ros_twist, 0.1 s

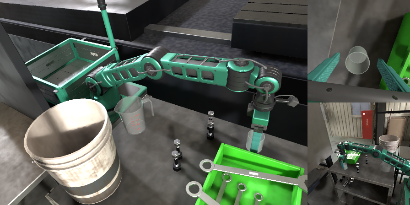R 1077 -52 917, 1 0 -100, 16 -99 0, 104. Camera 1155 -694 1634, -50 58 -64, 82 55 -14

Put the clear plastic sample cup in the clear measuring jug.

twist: {linear: {x: 0.000, y: 0.000, z: 0.000}, angular: {x: 0.00, y: 0.00, z: 0.00}}
gripper: {position: 0.104}
